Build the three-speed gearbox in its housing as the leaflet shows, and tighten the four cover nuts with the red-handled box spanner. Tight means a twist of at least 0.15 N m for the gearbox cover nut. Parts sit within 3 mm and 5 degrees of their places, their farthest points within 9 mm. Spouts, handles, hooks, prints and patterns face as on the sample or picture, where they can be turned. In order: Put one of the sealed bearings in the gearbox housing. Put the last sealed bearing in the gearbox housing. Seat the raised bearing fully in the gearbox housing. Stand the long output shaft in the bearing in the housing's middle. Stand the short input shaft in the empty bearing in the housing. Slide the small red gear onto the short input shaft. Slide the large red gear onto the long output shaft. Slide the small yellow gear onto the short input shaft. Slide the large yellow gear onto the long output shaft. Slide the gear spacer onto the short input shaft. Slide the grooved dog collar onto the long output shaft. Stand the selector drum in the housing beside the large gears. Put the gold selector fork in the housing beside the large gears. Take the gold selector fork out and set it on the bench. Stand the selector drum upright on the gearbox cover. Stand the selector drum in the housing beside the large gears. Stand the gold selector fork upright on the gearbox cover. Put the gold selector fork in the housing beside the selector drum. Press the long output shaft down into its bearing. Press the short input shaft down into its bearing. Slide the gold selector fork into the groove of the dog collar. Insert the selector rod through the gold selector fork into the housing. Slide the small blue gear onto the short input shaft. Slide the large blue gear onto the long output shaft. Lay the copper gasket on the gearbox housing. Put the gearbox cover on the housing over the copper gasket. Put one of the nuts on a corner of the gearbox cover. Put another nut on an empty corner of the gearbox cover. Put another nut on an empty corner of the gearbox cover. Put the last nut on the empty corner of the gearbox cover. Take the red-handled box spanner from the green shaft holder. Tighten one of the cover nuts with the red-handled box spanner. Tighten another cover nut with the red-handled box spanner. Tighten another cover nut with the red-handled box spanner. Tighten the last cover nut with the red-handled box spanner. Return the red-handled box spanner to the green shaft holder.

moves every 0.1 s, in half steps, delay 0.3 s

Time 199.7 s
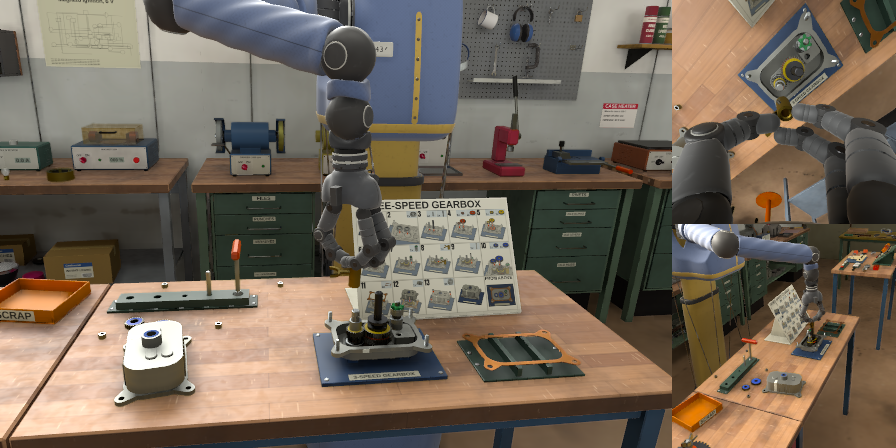C518 R515587456506600498578494437002t500484660i515518662m485499656e424473517

R533594507499506498500e537566491
R505594504e518564498
R496560500
R498532504
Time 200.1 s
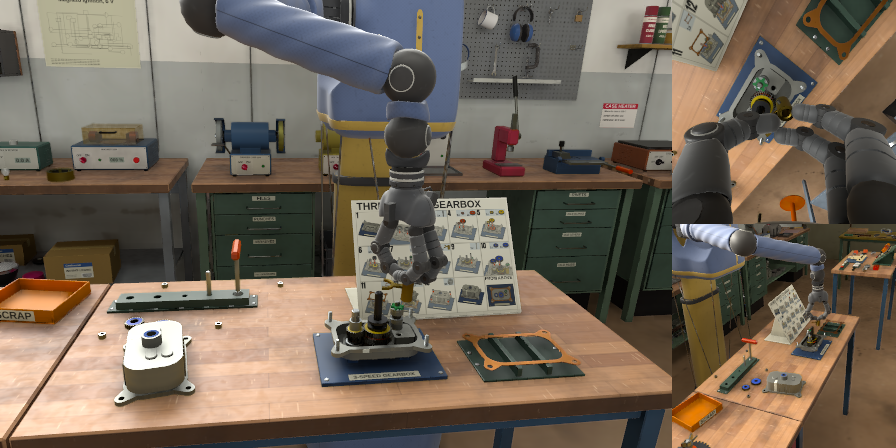C518 R538597459505600497565495424002t500484660i515518662m485499656e442475509

R502506503
hold
hold
Rt500509495i500483490
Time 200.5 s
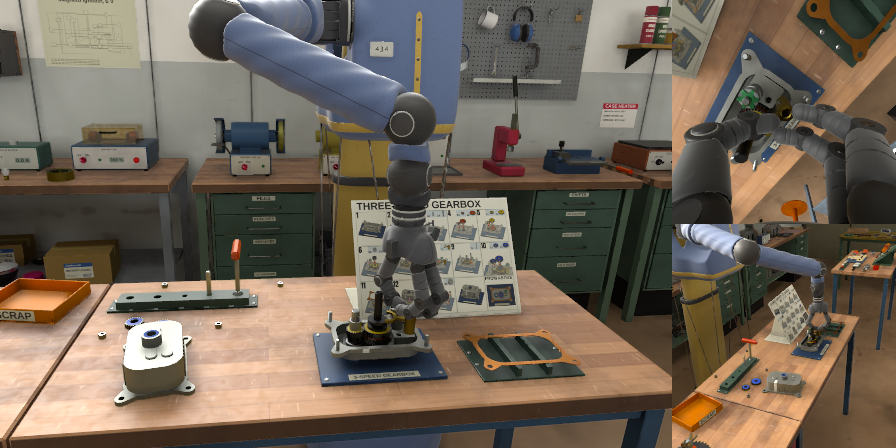C518 R538612459505600497564494423002t500484660i515518662m485499656e445484509

hold
hold
hold
hold
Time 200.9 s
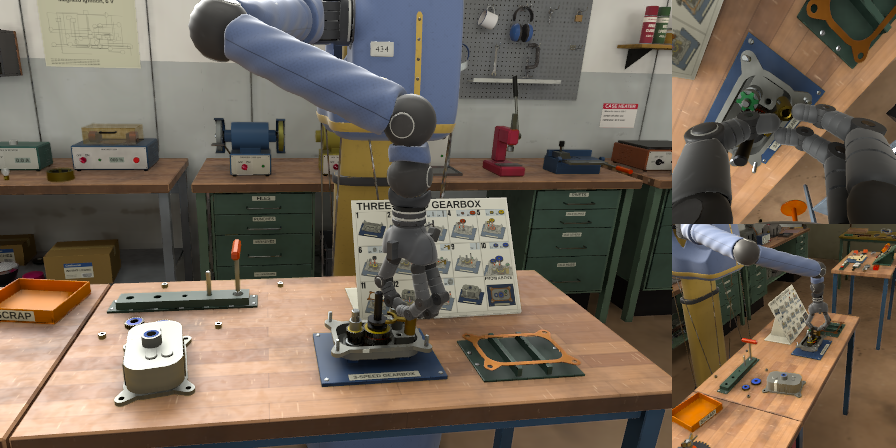C518 R539612459505600496564494423002t500484660i515518662m485499656e445484509

R502502503498498497500
R500508504496498493500
R498508504497500495500
R499504503
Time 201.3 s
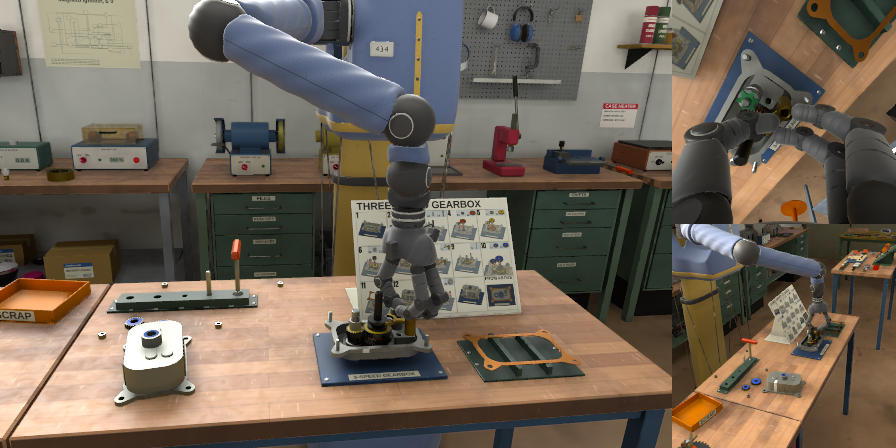C518 R538612459505600496564494423002t500483660i515518662m485499656e445484509

R498500501
R495498503
R492496503
R491496504
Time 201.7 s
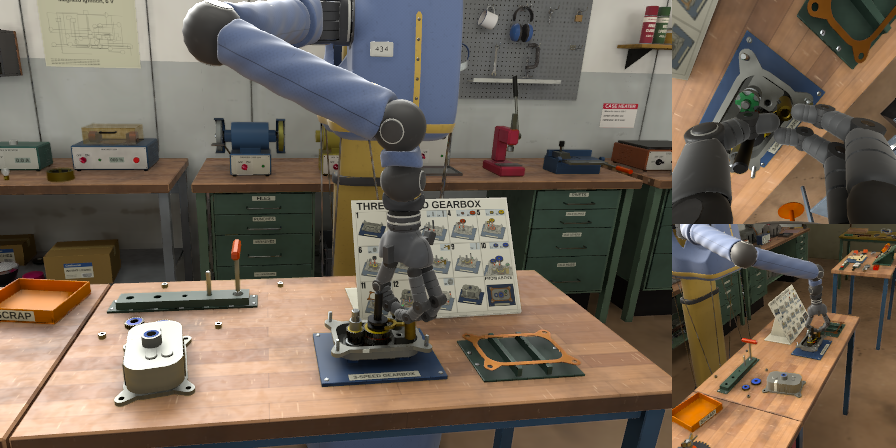C518 R538614460509599495564490424002t500483660i515518662m485499656e442486510

R489496505
R487498506
R490498507500494500500
R491500508500488500500i500485492
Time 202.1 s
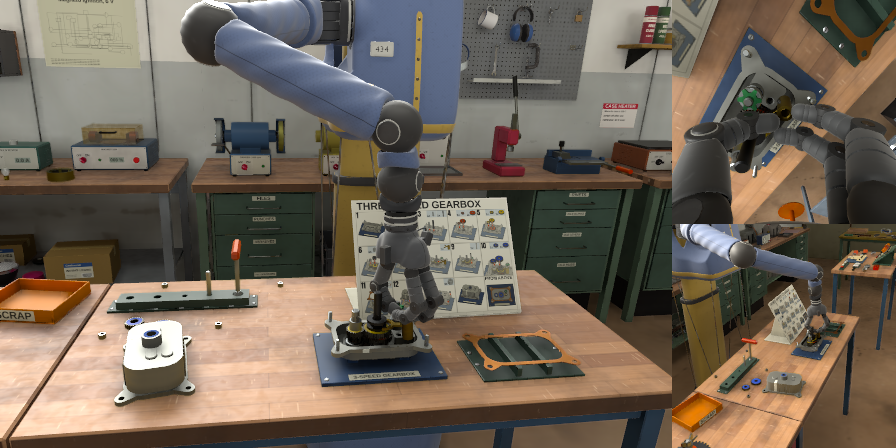C518 R537615460509599495564490424002t500483660i515518662m485499656e440487511

R490500511500480500500
R491500513499474503500e497488499
R494500513499472503500
R494500513501472502500
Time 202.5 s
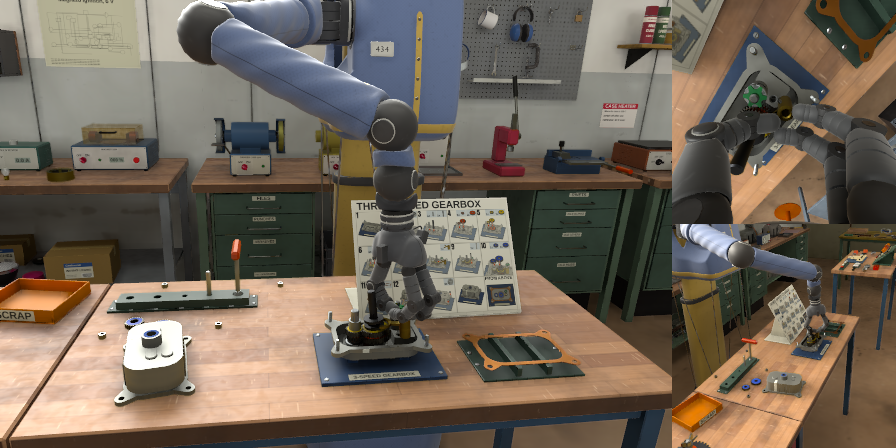C518 R536614460510599495567489427002t500484660i515519662m485499656e438486512

R495500510501478502500
R494502509501484502500
R495504508500490504500t500506497i500483491
R496504505499496506500
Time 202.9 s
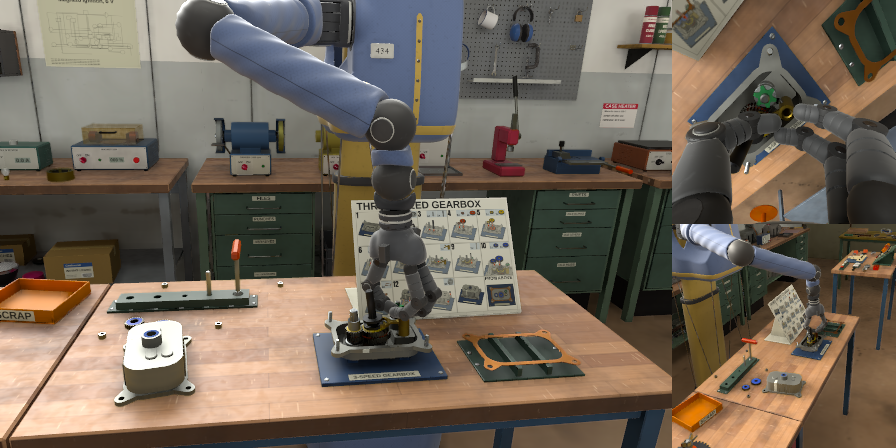C518 R535614462510599496580489441002t500485660i515520662m485499656e438484511

R498502504499500506500i500482490
Rt500508494i500487495m500498499
R502500503t500508494i500495500m500496499
R502500503t500508495i500498502
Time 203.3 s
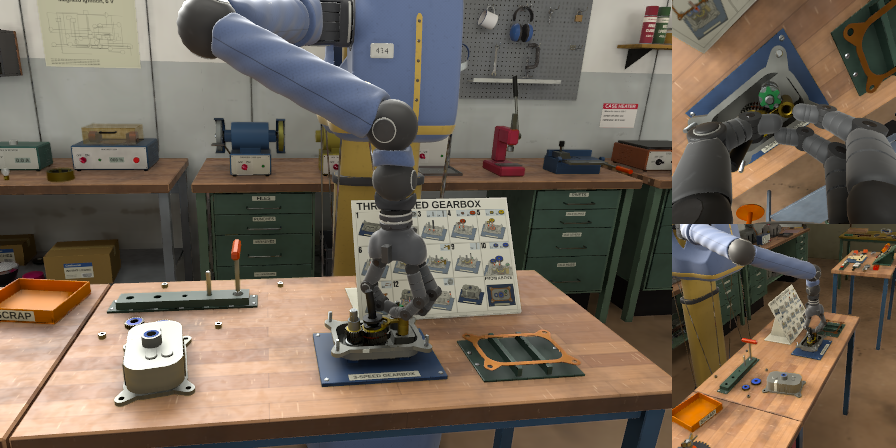C518 R535615463509600497585491448000t500487659i515517661m485499657e439483511

hold
Rt500507496i500498500m500495499
Rt500507496i500498500m500499499
Rt500508496i500498500
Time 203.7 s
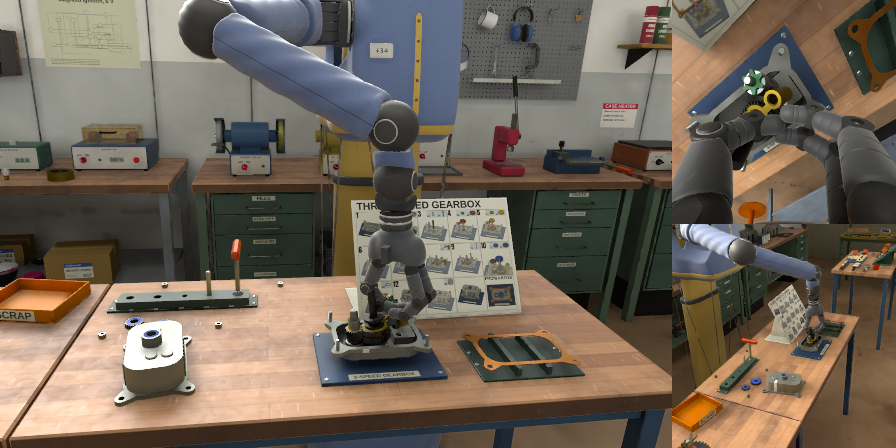C518 R534615463508600497585492447000t500490657i515505656m485500657e440483511

Rt500503498i500500502m500503501
Rt500499500i500503502m500504502
Rt500498500i500503502m500504502
hold
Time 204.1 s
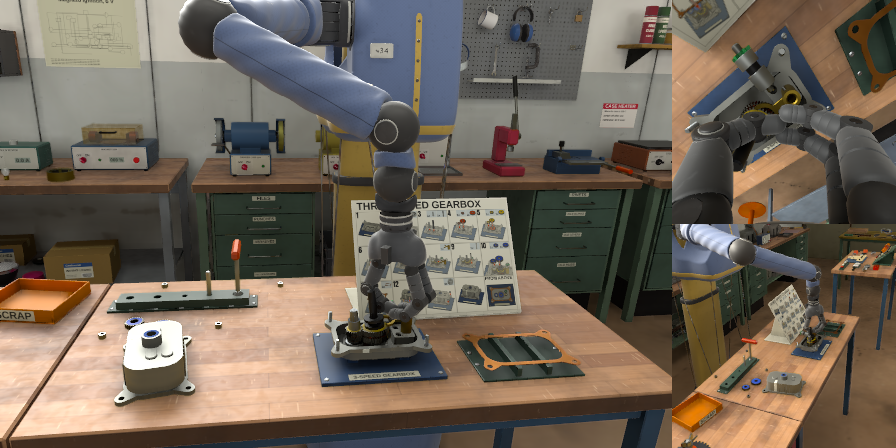C518 R535615463508600497585492447000t500491658i515504657m485501657e440483511

hold
Rt500504497i500498499m500498499
Rt500507495i500495497m500495497
Rt500508496i500494497m500494497
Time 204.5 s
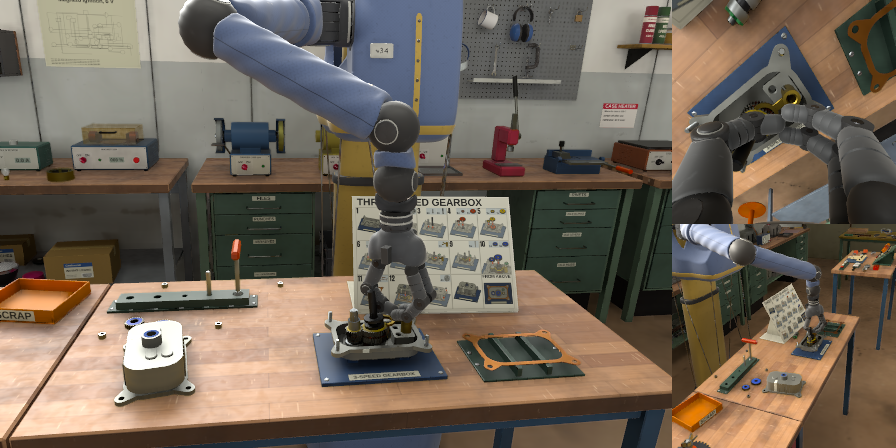C518 R535615463508600497585492447000t500490658i515506659m485505659e440483511

Rt500505498i500497499m500496499
Rt500500501i500501500m500499500
Rt500497501i500503501m500502501
R501494502t500496501i500504501m500503501
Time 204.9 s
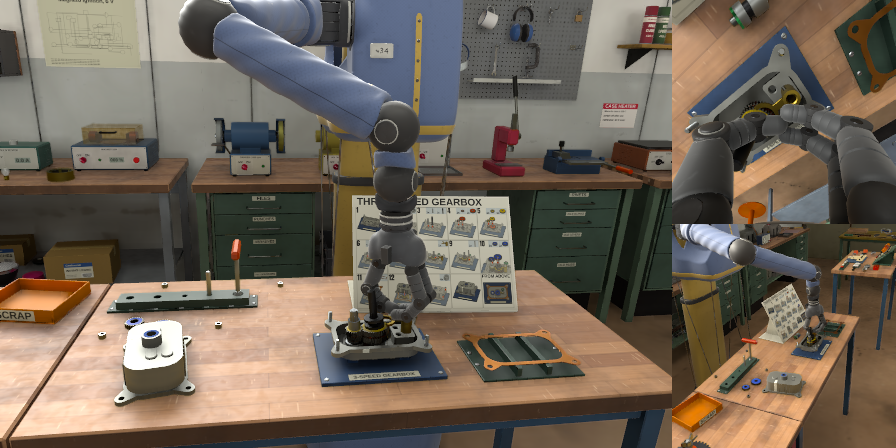C518 R535615463508600497585492447000t500493656i515505658m485504658e440483511

R501488502t500492501i500508501m500509501
R502484503t500488501i500513501m500514501
R503484505t500488501i500513501m500515501
R506486506501496502500
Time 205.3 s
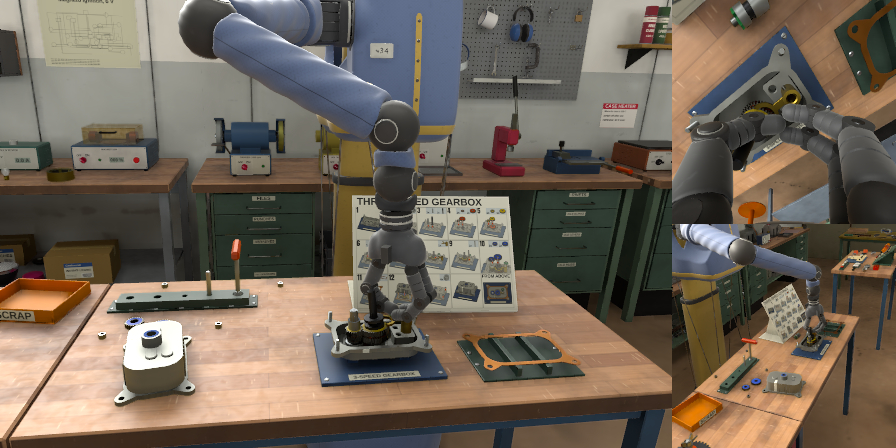C518 R535615463508600497585492447000t500490657i515508659m485506659e440483511

R510488508503492508500m500505500
R514494510503492508500
R519498511
R518500512501498502500
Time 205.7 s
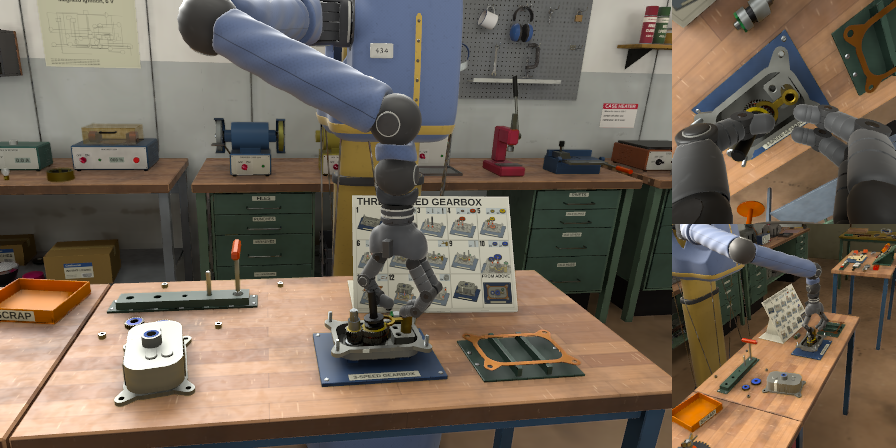C518 R535612464507600497586493449021t500477659i515521660m485521660e440482511

R515502512
R511504510
hold
R502500503
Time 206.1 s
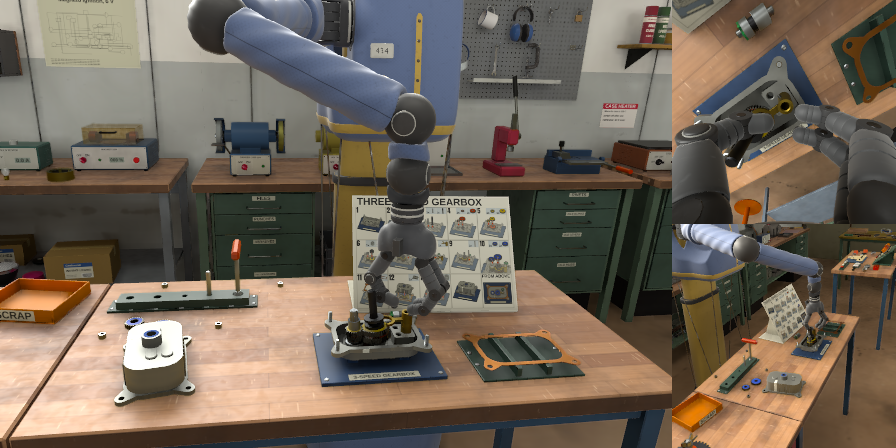C518 R538612466504600499587496452023t500476659i515522660m485522660e444481509

hold
hold
hold
hold
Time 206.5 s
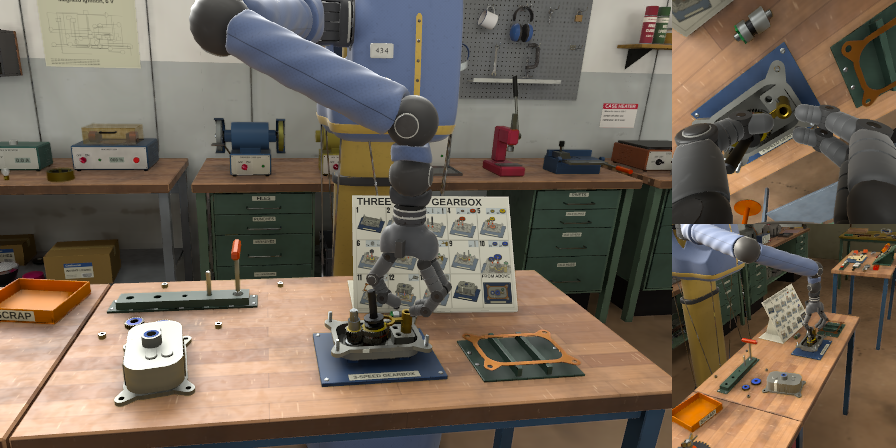C518 R539613466504600499587496452023t500476659i515522660m485522660e445482509

hold
R501498502
hold
R499498503
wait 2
R501504502498500501500
R501512502
R502512503
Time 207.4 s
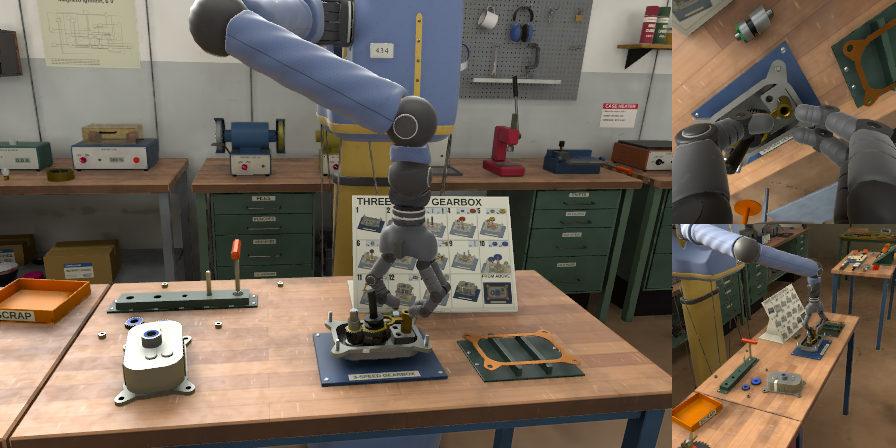C518 R539613466504600499587496452023t500476659i515522660m485522660e445482509

R502506503
R501500502
hold
hold
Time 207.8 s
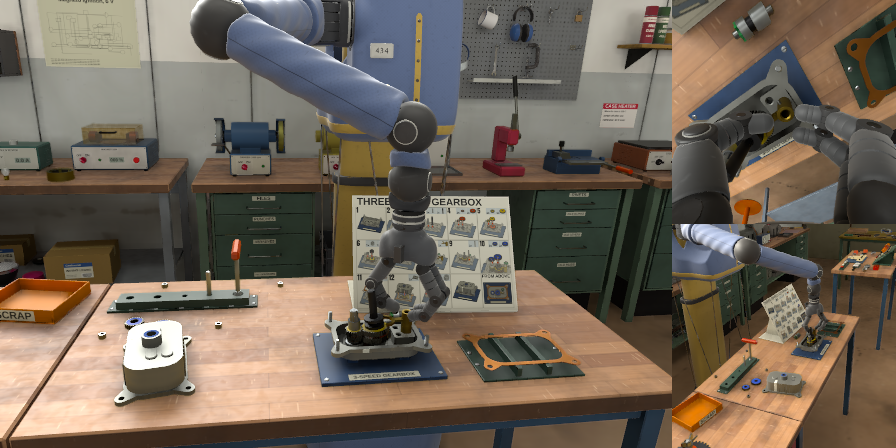C518 R539616466503600498587496452023t500476659i515522660m485522660e446483509

hold
Rt500506500i500495500m500495500
hold
R503498501i500495500m500495500
Rt500503500i500499500m500495500
Rt500498500m500495500
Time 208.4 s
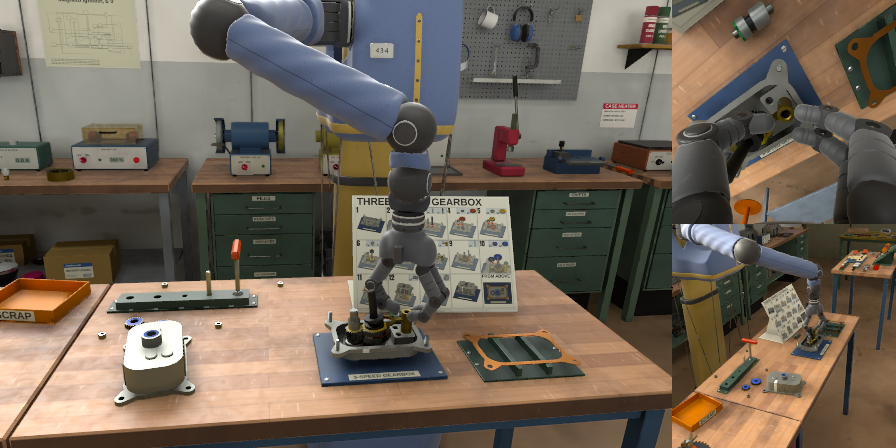C518 R539616466504600498587496452018t500479659i515520660m485520660e446484509

Rm500495500
Rm500495500
Rm500495500
Rm500495500
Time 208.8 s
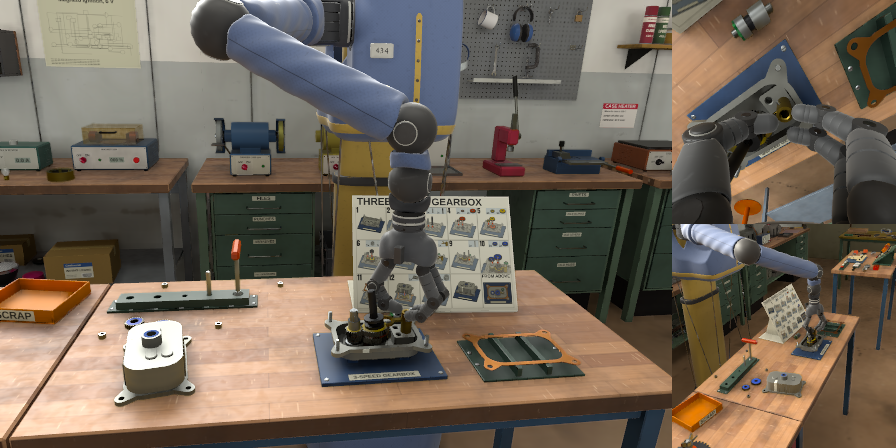C518 R539616466504600498587496452012t500481659i515518661m485514660e446484509

R502496503t500503499i500498499m500500499
Rt500506498i500495498m500499498
Rt500510496i500492497m500496497
Rt500509496i500492497
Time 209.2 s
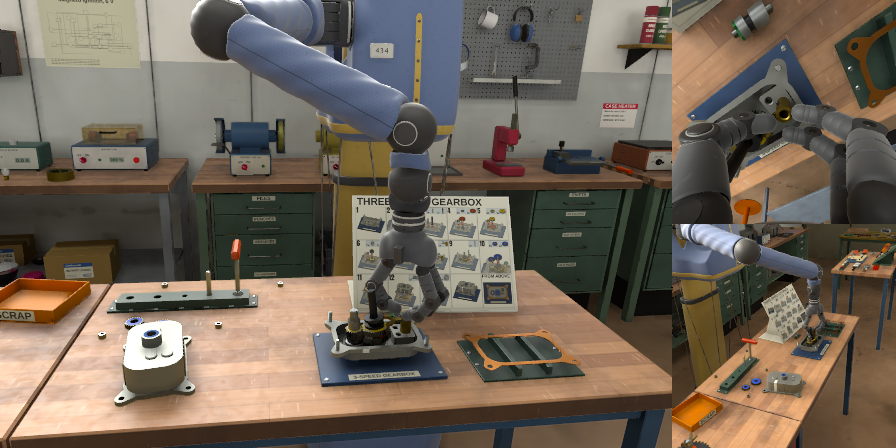C518 R539616466504600498587496452011t500480659i515518661m485508660e446484509

Ri500491496m500496498
Rt500508496i500489495m500497499
Rt500509496
hold
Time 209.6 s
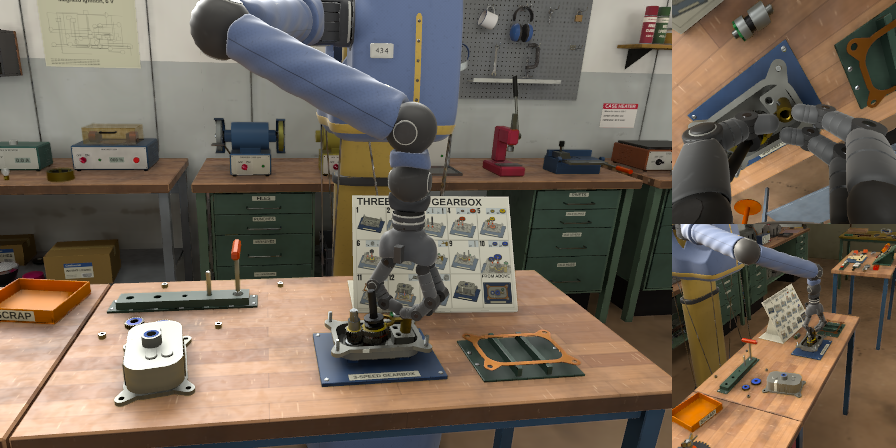C518 R539616466504600498587496452006t500483659i515518661m485505657e446484509

hold
hold
hold
Rt500504497i500494497
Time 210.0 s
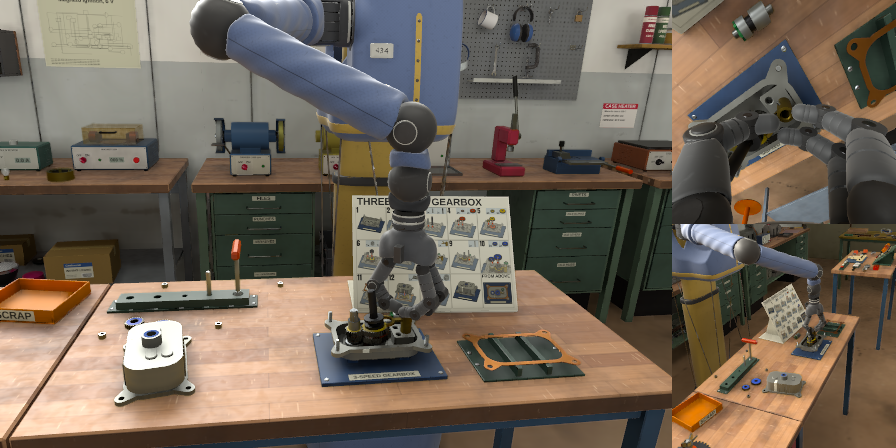C518 R539616466504600498587496452005t500483659i515518661m485503657e446484509

R501498502t500500499i500499500
R503498501t500498500i500502500m500502500
R503498498t500497500i500503500m500503500
Rt500496500i500505500m500505500
Rt500495500i500505500m500512502
Rt500497500i500501500m500513503
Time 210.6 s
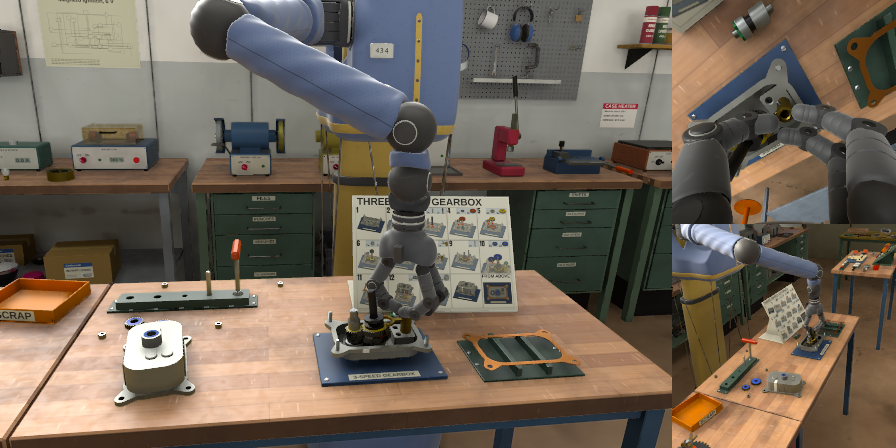C518 R539616466504600498587496452006t500482659i515518661m485503657e446484509

Rt500499500i500499499m500511503
Ri500498499
Ri500498499m500503501
Rt500507500i500495500m500496501
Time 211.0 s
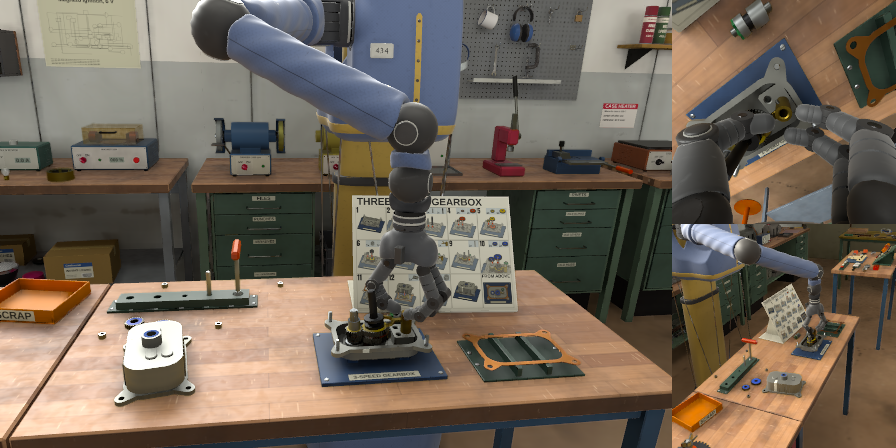C518 R539616466504600498587496452018t500477659i515523661m485514658e446484509

R500498504t500506500i500495500
Rt500505500i500495500m500495500
Rt500498500i500498500m500494500
Rt500498499i500499499
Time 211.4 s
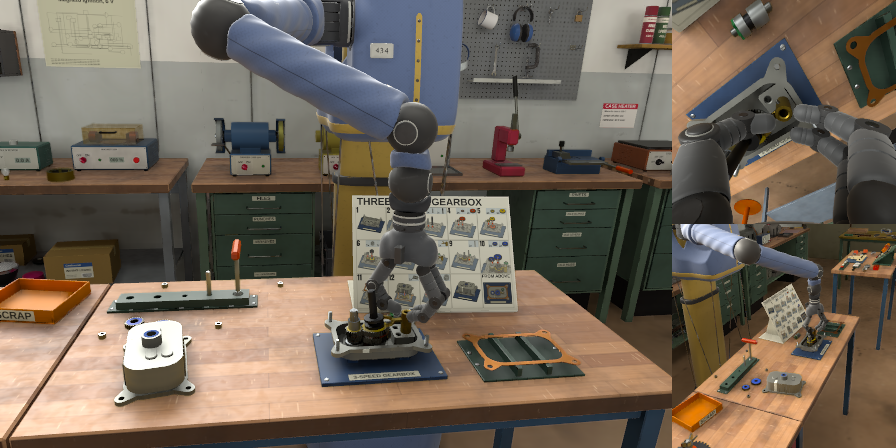C518 R539616466504600498587496452015t500481659i515519660m485517660e446484509

Rm500495500
Rt500500499i500499500m500498500
Rt500504498i500497499m500498498
Rt500504499
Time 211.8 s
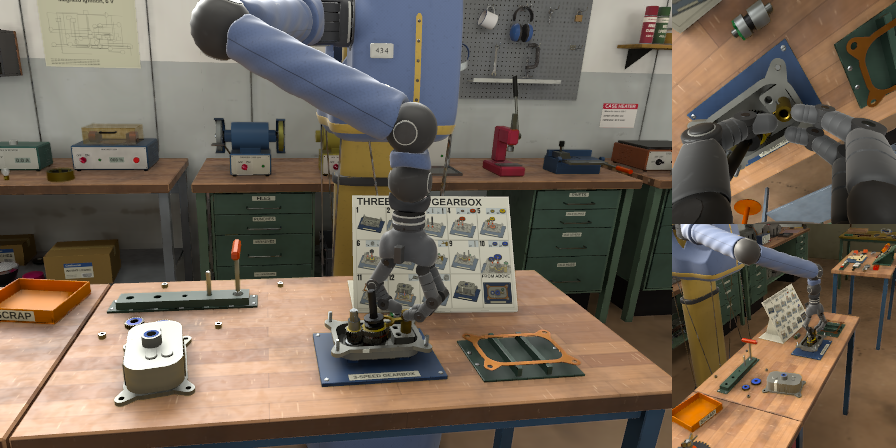C518 R539616466504600498587496452011t500481659i515517660m485511660e446484509

Rt500504499i500496499
Ri500495498m500499499
Rt500504498m500499500
Rt500505498i500494497m500498500
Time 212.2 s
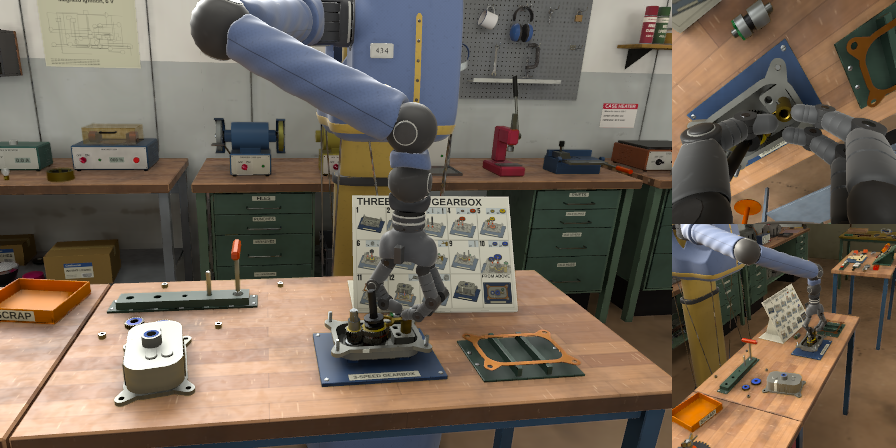C518 R539616466504600498587496452009t500482658i515517660m485509659e446484509

Ri500493497
hold
Rt500506497i500492496m500498499
Rt500504498i500493497m500500501
Rm500501500
Rm500501500
R504496502500496500500
R504496502500490500500e509494496
R507494503500484500500
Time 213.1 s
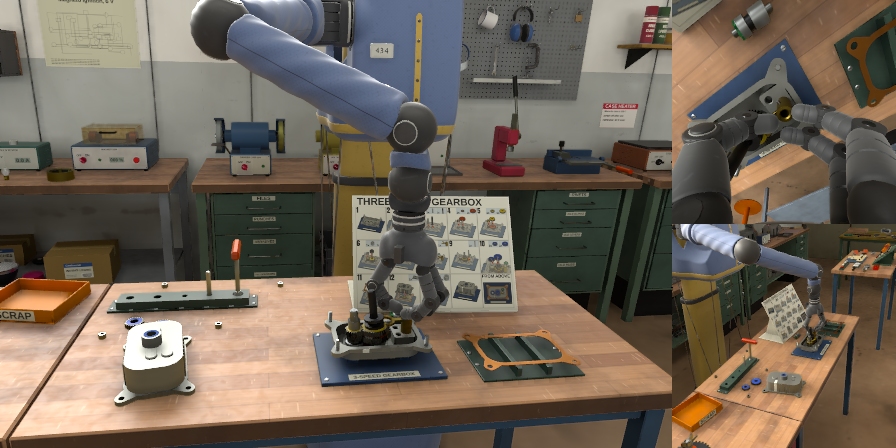C518 R539616466504600498587496452007t500482659i515518661m485507659e446484509

R509494503500482500500
R508494505
R505492504
R507488503
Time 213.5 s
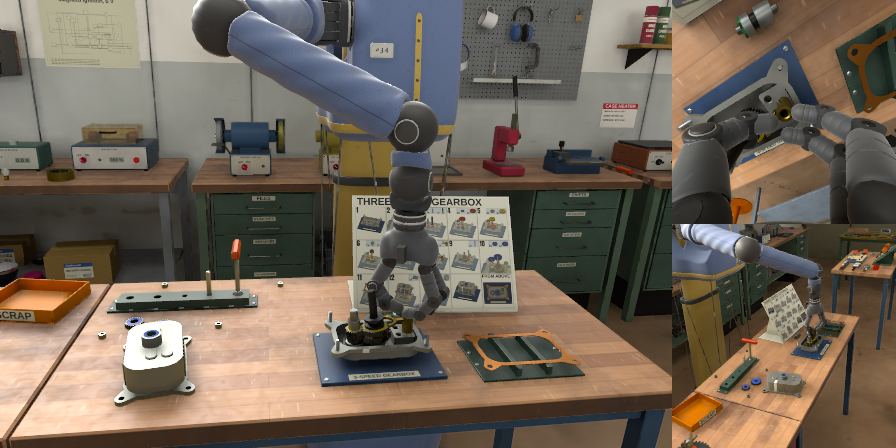C518 R539616466504600499591496459008t500482659i515518661m485507658e447482508

R507488503
R507490503t500505498i500493497m500499500
Rt500506497i500492497
Rt500507496i500491496m500498499
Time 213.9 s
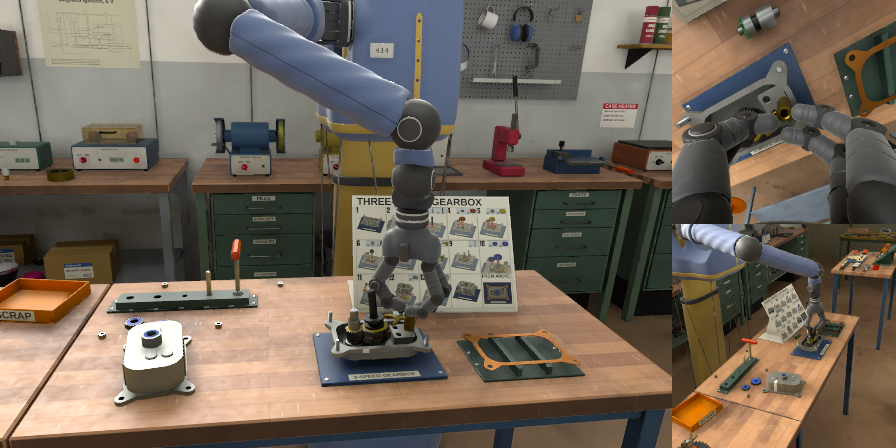C518 R540614466504600499592496462008t500482659i515518661m485507658e447481508

Rm500498499
R502494503t500509495i500489495m500497499
R511482502m500498499
R524472501i500488494m500497499
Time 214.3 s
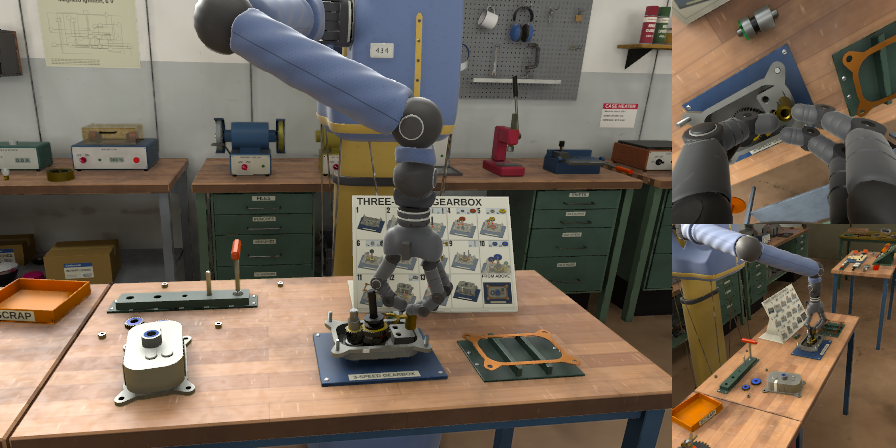C518 R541614466504600499592496462007t500483659i515518661m485506658e448481508

R553486504t500509495i500487494
R577508512e568516484
R586522530e574526486
R578524547500498500500e558524491
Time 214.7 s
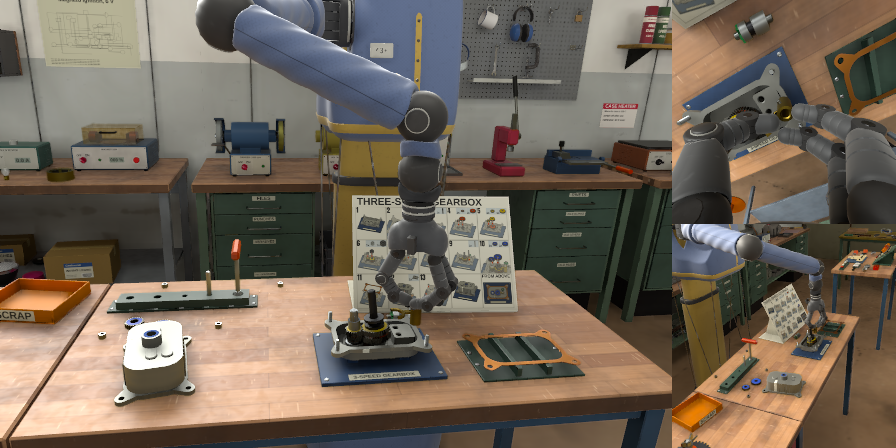C518 R544611466504600499592496462005t500483659i515518662m485503657e449480508

R560524564
R543524574
R528528570
R516536554
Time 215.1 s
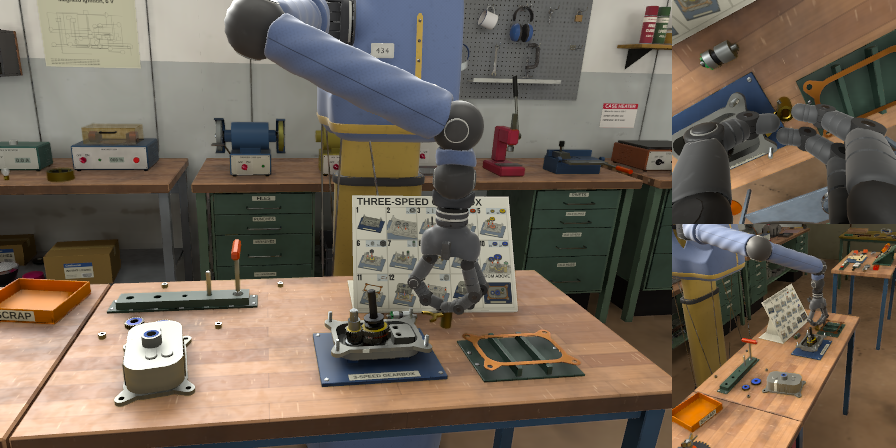C518 R561616473504600499593496463004t500483659i515518662m485502656e463483505

R508532531
R502518511
R501506502
hold
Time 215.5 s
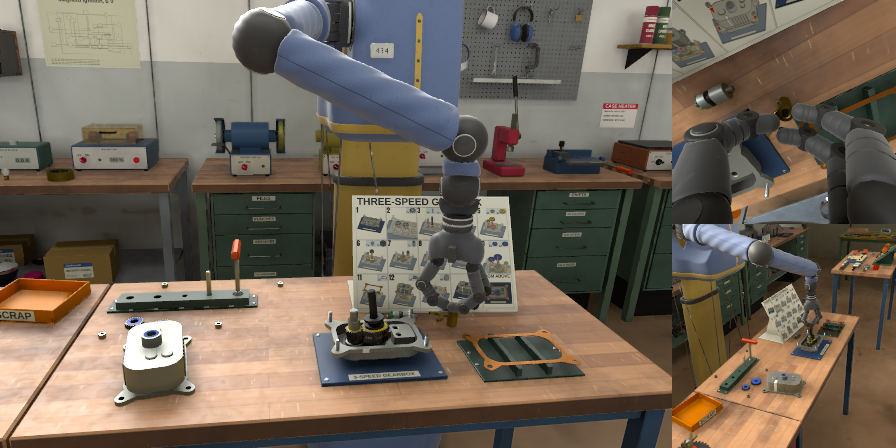C518 R566623486504600499593496463004t500483660i515518662m485502656e466490505

hold
hold
hold
R501502502
R501508502497500499500
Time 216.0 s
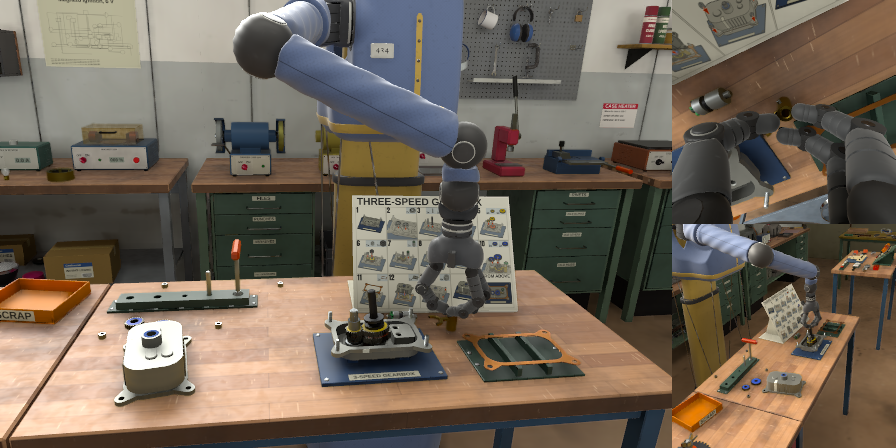C518 R566625487504600499593496463004t500483660i515518662m485502656e466492505

R499508503
R499506503
hold
R502498503
Re506496498
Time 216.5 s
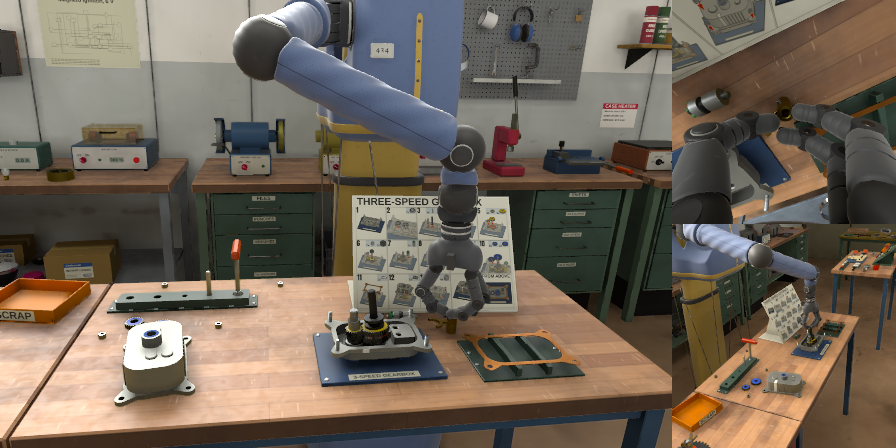C518 R566627487504600498593495463004t500483660i515518662m485502656e466493506

hold
hold
R502500503t500507496i500490495
Rt500502499i500496498
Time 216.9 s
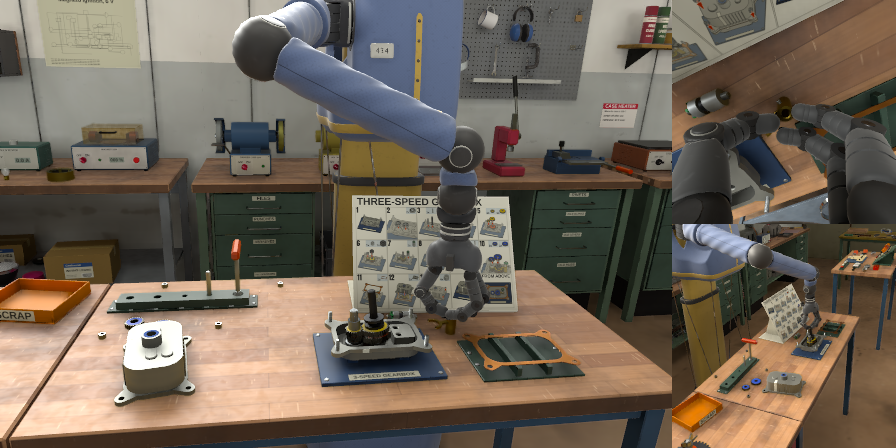C518 R566627487504600498593495463004t500483659i515518662m485502656e466493505

Rt500499500i500501500m500501500
Rt500498500i500502500m500502500
Rt500496500i500504500m500504500
Rt500495500i500505500m500505500
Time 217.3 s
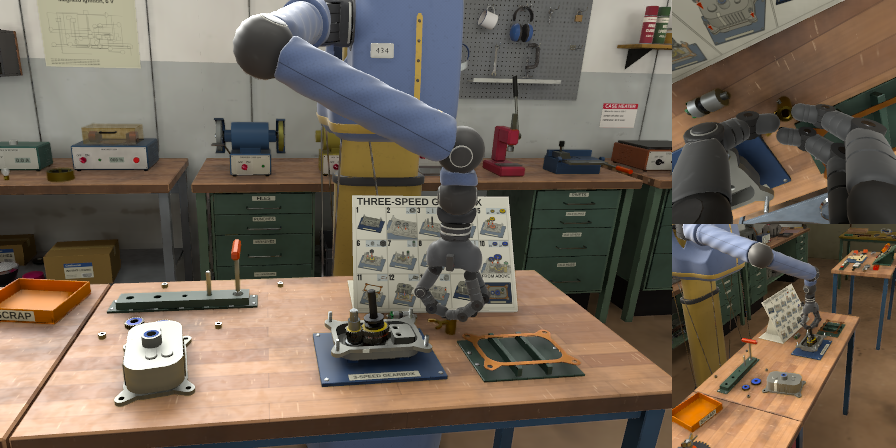C518 R566627487504600498593495463004t500483659i515518662m485502656e466493505

Rt500494499i500506499m500515502
Rt500497499i500502499m500515503
Ri500499499m500512503
Rm500506502
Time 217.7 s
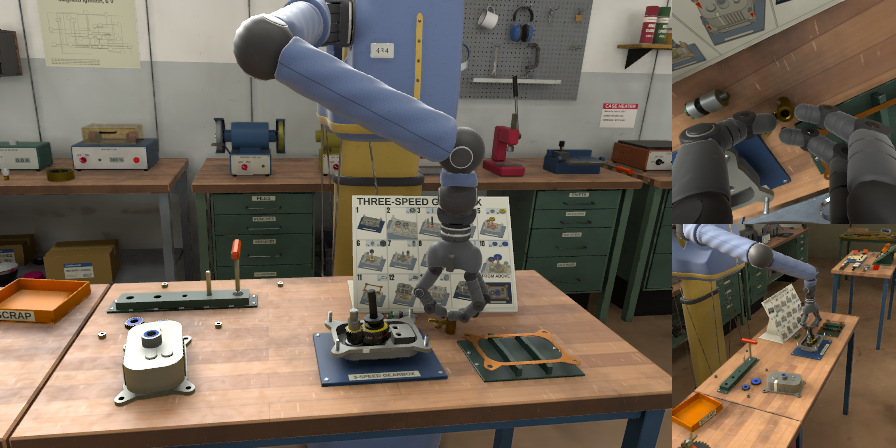C518 R566628487504600498593495463013t500479659i515522662m485506656e466493505

Ri500498499m500503501
hold
hold
hold
R501494502
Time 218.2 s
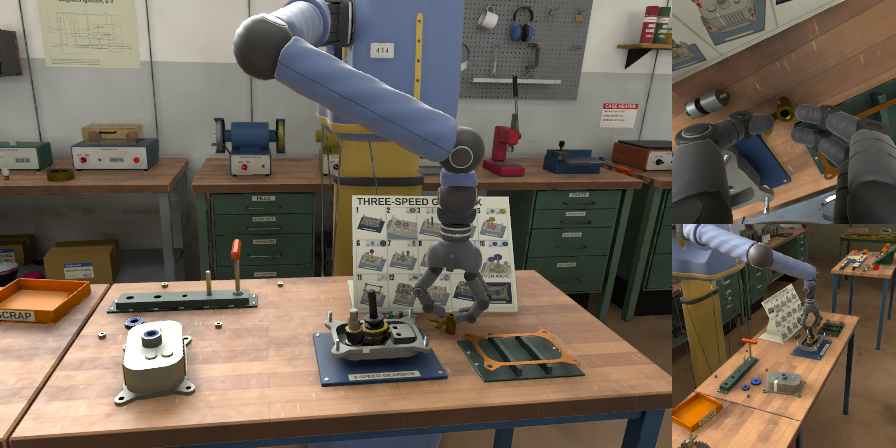C518 R566627487504600498593495463022t500477658i515522660m485521660e466493505

R501484502
R501468502
R502436503
R502408503e490444495
R504394502
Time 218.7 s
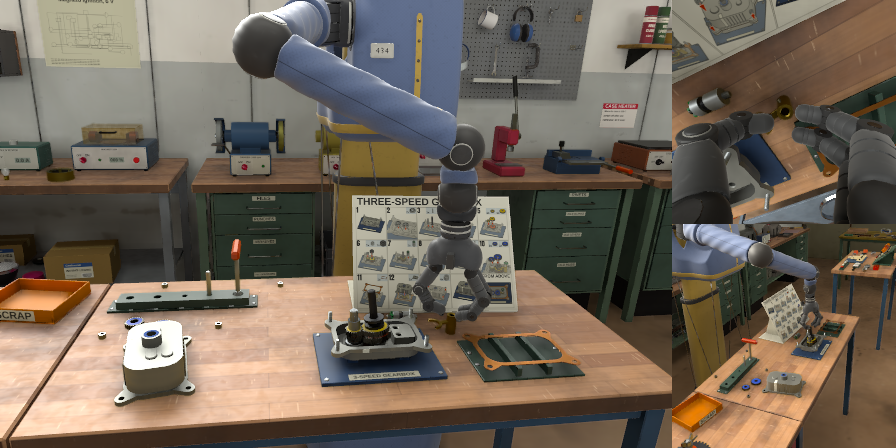C518 R566625487504600498593495463022t500477658i515522660m485521660e466492505

R504404502
R503434501
R503466501
R501488502
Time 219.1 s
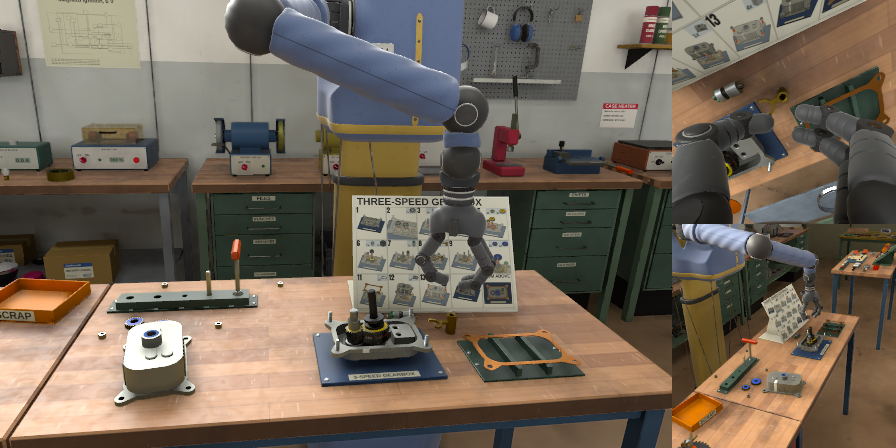C518 R566607487505600497593495463022t500477658i515522660m485521660e463481505

hold
hold
hold
Rt500500501m500501501
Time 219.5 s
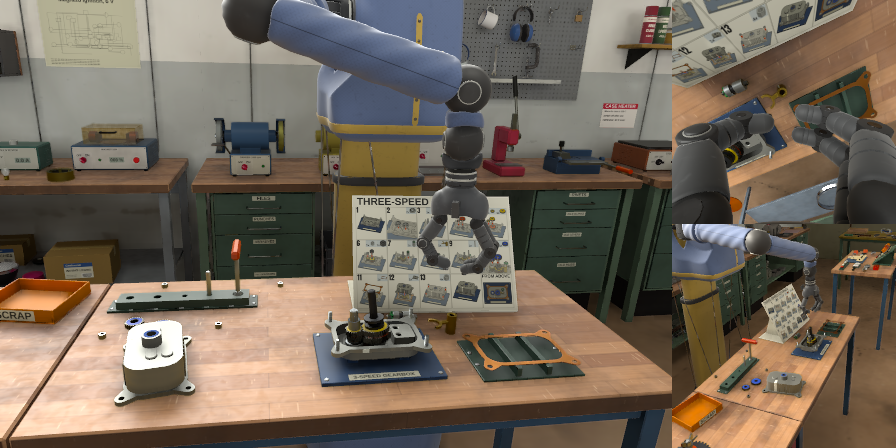C518 R566600487504600498593495463022t500477658i515522660m485521660e462476504

Rt500492508i500507507m500509507
Rt500474518i500528518m500530518
Rt500451519i500546519m500547519
Rt500446511i500554511m500553511
Rt500461502i500537502
Rt500477496i500520498m500520498
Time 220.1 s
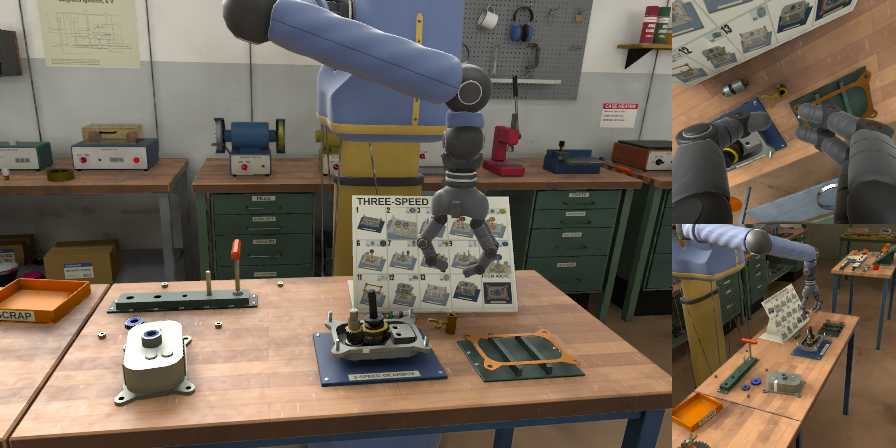C518 R566600487504600498593495463041t500468668i515531669m485531669e462476504

Ri500511497m500511497
Rt500495498i500507498m500507498
R501494502t500503500i500498499m500498499
R501486502500494500500t500512500i500489500m500489500
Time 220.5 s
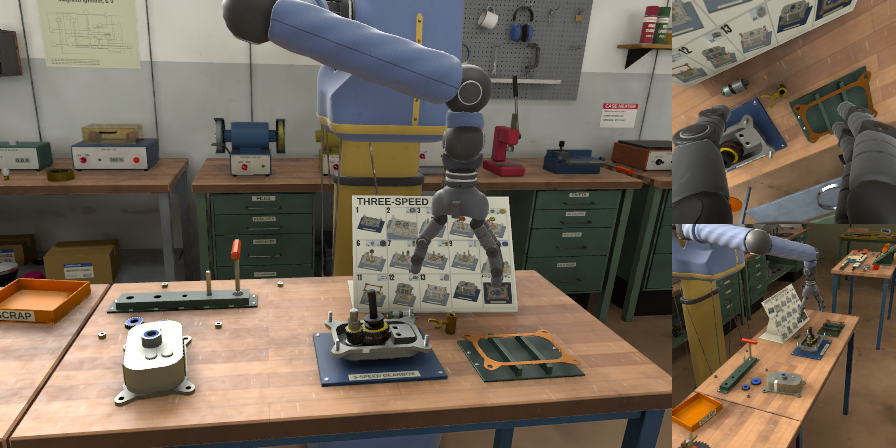C518 R566600487504600498593495463148t500413678i515584680m485583680e462476504

R501474502500488500500t500512500i500488500m500489500
R497460499501478502500t500511499i500489499m500490499
R492450498501470502500t500507499i500489499m500490499e494458502
R483442496499460503500t500506500i500489500m500489500e488448503
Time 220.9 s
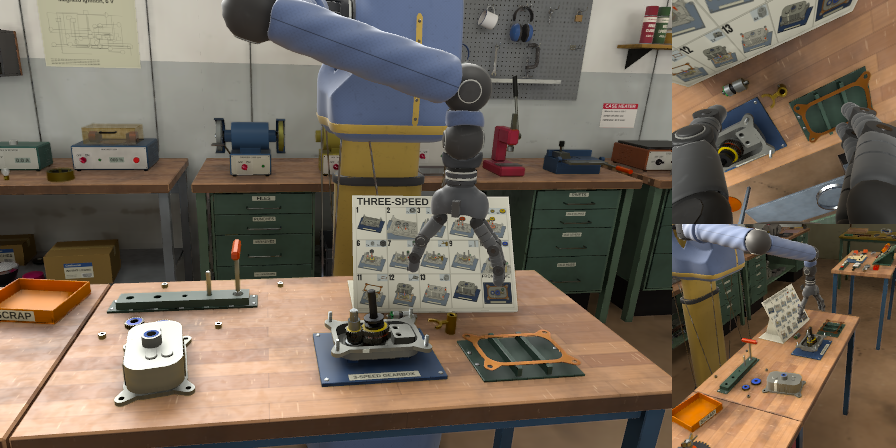C518 R566599487504600498593495464147t500414677i515584679m485584679e462475504

R478438495499452503500t500506500i500488500m500488500e484442505
R472442494500450504500t500507500i500487500m500488500
R467448497500448504500t500508500i500488500m500488500
R461460502502448503500t500508500i500488500m500488500
